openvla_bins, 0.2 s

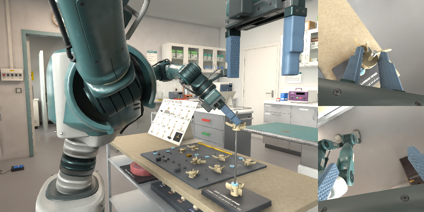R 155 -58 350, 1 100 10, 31 9 -95, 110. L 245 45 702, 69 72 -10, -24 10 -97, 25. Base. Camera 1233, -1 -100 -10

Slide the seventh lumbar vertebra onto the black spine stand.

128 128 128 128 128 128 255 128 161 131 128 128 128 52 128 128 128
